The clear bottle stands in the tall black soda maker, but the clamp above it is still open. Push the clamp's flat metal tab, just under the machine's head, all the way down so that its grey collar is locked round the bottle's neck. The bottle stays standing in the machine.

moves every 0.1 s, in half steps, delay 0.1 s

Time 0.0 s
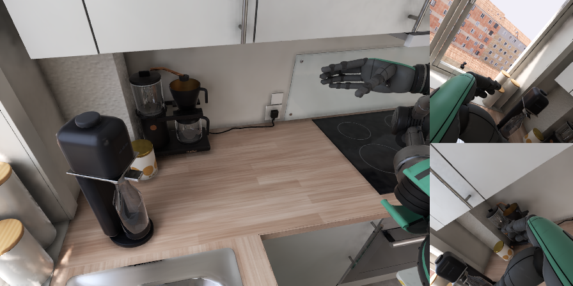C538 R573559383405520477476501597096t515488623i521606624m504606625r487607622l472604602e657611417 L539565266463520591593512535095t515512623i521394624m504394625r487393622l472396602e591637198

hold
Rt507504501i500503499m500501500
Rt537527501i501509496m500509499r500504499
Rt558557487i503525486m500522495r499513495l497504497
Rt551582467i505530479m500539482r497528485l494509493
Rt511588453i505530475m500535479r496531480l490516486
Rt486562464i503516485m501522484r496522484l491516485
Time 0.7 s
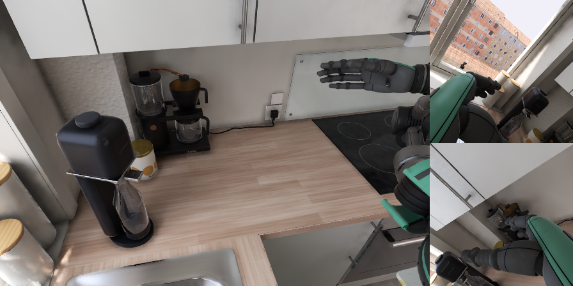C538 R573559383405520476476502597074t574539612i524627613m504630620r486621616l470606601e657611417 L539565266463520591593512535095t515512623i521394624m504394625r487393622l472396602e591637198

Ri501505495m501507493r498509492l494508492
Rt487510496i501502498m500499501
Rt492499505i501492507m500473518r500488509l499499500
Rt491490513i502481515m500417515r503439520l502475513
Rt484483516i502473518m501395474r506402492l511434504
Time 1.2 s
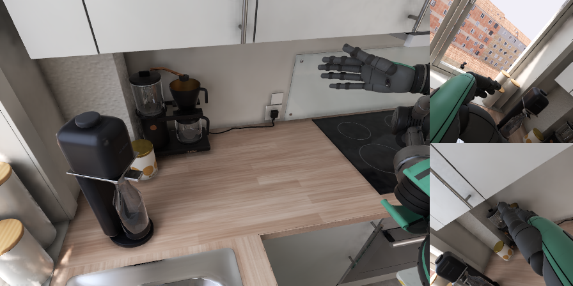C538 R573559383405520476476502597026t558601578i527639602m504645610r483640603l461617592e657611417 L539565266463520591593512535095t515512623i521394624m504394625r487393622l472396602e591637198

Rt479482512m501422445r507413450l516423470
Rt482488506i500487506r503457439l512449450
Rt490493502l506485460
Rt497498499m500500493l503500486
Rt500497500i500499501m500501494l501501495
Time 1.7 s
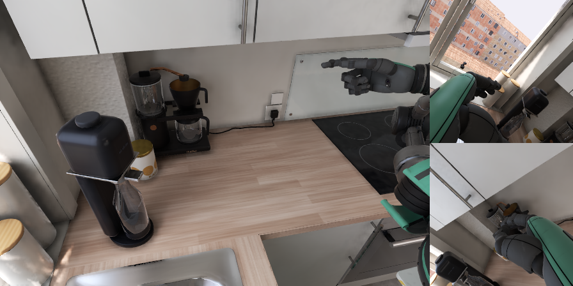C538 R573559382405520476476502597000t533581595i529611621m505540570r490538561l477536559e657611417 L539565266463520591593512535095t515512623i521394624m504394625r487393622l472396602e591637198

R494504499502498498500t500498500l501501498
R483508497505494493500t500498501
R464518493509488486500l500500499
R445528489514484479500
R432534487516480476500
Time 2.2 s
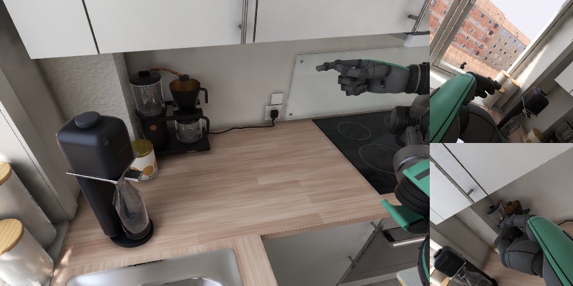C538 R569561382408527473472499596000t533578594i529610621m505541564r490538559l478537555e655610418 L539565266463520591593512535095t515512623i521394624m504394625r487393622l472396602e591637198

R428534488518478476500
R428536488520478478500
R428536486520478480500
R428536486521476482500
R426536486521476484500
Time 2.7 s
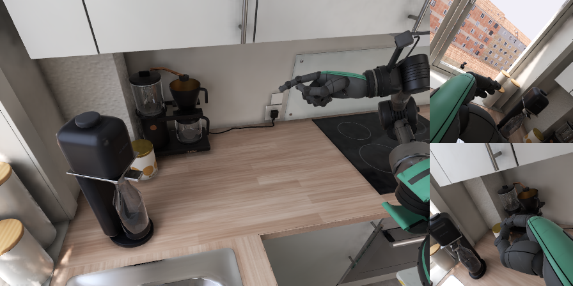C538 R550572378423551462452492587000t533578594i529610621m505541564r490538559l478537554e644605421 L539565266463520591593512535095t515512623i521394624m504394625r487393622l472396602e591637198

R426538484523476483500
R426538484524476485500
R424536485524476489500
R424536485527476491500
R424536485527478491500
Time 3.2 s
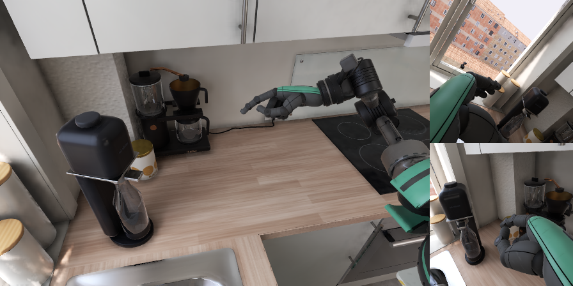C538 R530583373442571460431483570000t533578594i529610621m505541564r490538559l478537554e627603424 L539565266463520591593512536095t515512623i521394624m504394625r487393622l472396602e591637198

R424536485527480493500
R422534485529480494500
R424534485529480494500
R424534485532480496500e416542468
R426534484532482498500e432526467
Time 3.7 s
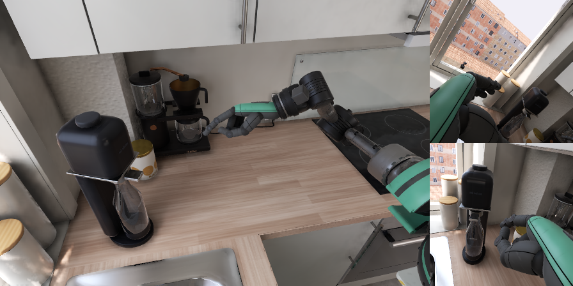C538 R509594370456585470417474549000t533578594i529610621m505541564r490538559l478537554e598615419 L539565266463520591593512536095t515512623i521394624m504394625r487393622l472396602e591637198

R427532484533484500500
R427530484535484499500 L502498500
R430530485535484499500
R430530487535486501500
R441526489529490502500
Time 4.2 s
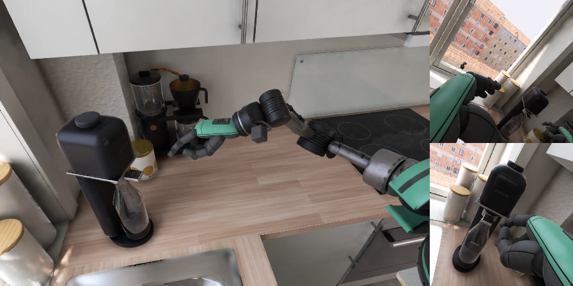C538 R489604366462592491409465524000t533578594i529610621m505541564r490538559l478537554e581620409 L539565266463520591593512536095t515512623i521394624m504394625r487393622l472396602e591637198

R460516494521494504500
R479506498511498504500
R494500501504500501500
hold
R500498500
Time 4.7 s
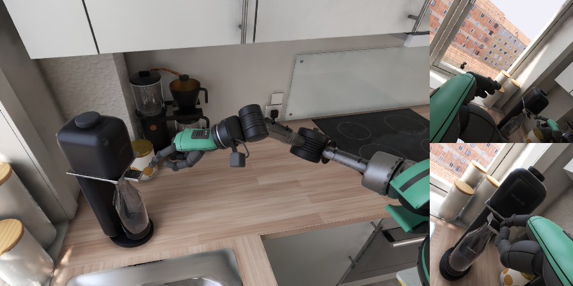C538 R479609365462592505409461512000t533578594i529610621m505541564r490538559l478537554e575622404 L539565266463520591593512535095t515512623i521394624m504394625r487393622l472396602e591637198

hold
R490502502
R477506507
R465510509
R461512510
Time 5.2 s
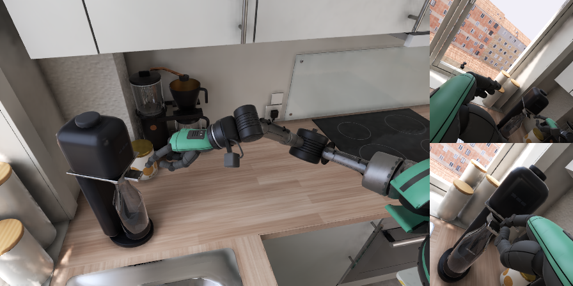C538 R475610366462592505409462512000t533578594i529610621m505541564r490538559l478537554e574622403 L539565266463520591593512535095t515512623i521394624m504394625r487393622l472396602e591637198

R463516509
R469520508
R474524505
R480526504
R489526504
